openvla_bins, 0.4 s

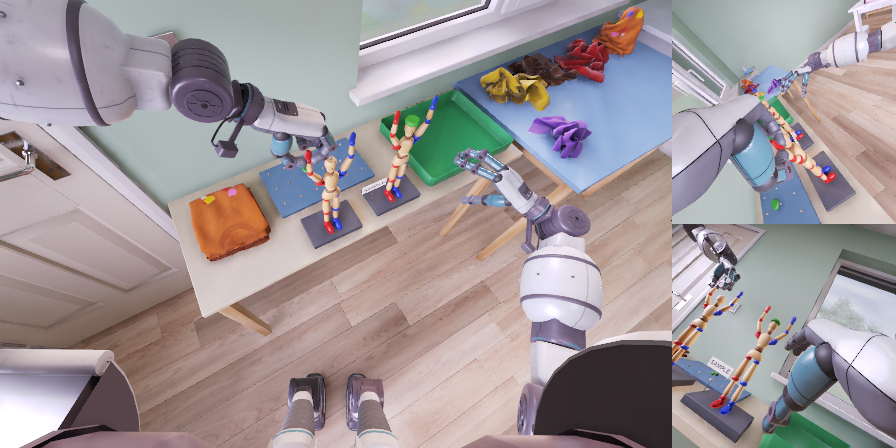R 357 -120 766, -66 -26 71, -38 -70 -60, 119, tips 21 -14 152, 30 130 154, 6 130 154. L -55 -134 594, 10 41 91, -94 34 -6, 0, tips 24 -42 132, 28 -69 135, 9 -55 79. Base. Camera 1510, 0 -47 -88

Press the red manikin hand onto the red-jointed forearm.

128 128 128 128 128 128 255 128 128 128 128 128 128 128 128 128 128 127 127 128 128 128 7 127 136 130 127 121 131 128 128 128 128 128 128
